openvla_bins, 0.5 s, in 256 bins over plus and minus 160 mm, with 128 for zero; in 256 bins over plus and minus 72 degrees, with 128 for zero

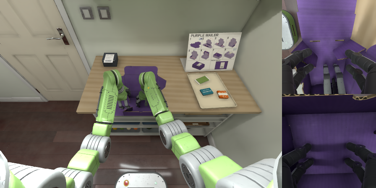R 31 70 877, -1 59 81, -100 -1 0, 70, tips 19 -43 146, 18 43 147, -18 43 146, -18 -43 146. L -95 44 816, 16 47 87, 0 -88 47, 68, tips 18 41 147, 18 -43 147, -18 -42 147, -18 46 147. Base. Head 0 53. Camera 759, 0 -60 -80

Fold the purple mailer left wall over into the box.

128 128 128 128 128 128 152 128 128 128 128 128 128 128 128 128 128 128 128 64 142 92 151 112 134 96 128 123 128 128 135 128 128 135 128 128 118 128 128 128 128 128 128
